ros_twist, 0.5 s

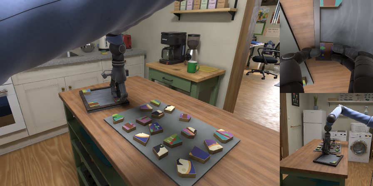R 697 94 27, 1 3 -100, 25 97 3, 31, tips 0 -28 159, 15 26 160, -15 26 160. Base. Camera 259 -584 403, 60 70 -39, 76 -65 0

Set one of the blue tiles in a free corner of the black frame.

twist: {linear: {x: 0.000, y: -0.002, z: 0.002}, angular: {x: 0.00, y: 0.00, z: 0.00}}
gripper: {position: 0.039}
thumb: {thumb_x: 0.000, thumb_y: -0.009, thumb_z: 0.002}
index: {index_x: 0.000, index_y: 0.012, index_z: 0.001}
middle: {middle_x: 0.000, middle_y: 0.013, middle_z: 0.002}
cmd_vel: {linear: {x: 0.000, y: 0.000}, angular: {z: 0.000}}
